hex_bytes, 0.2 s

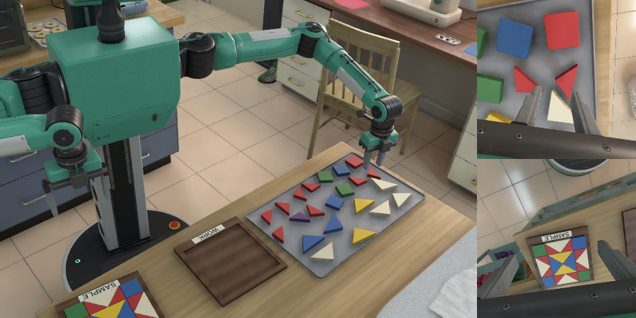R -333 811 856, 0 100 0, 86 0 50, 110. L 470 1009 1279, 0 100 -1, 93 0 38, 41. Base. Camera 1853, 2 62 79, 100 -4 0

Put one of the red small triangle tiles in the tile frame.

80080080080080080000083D8768317FD81781AA15800800800
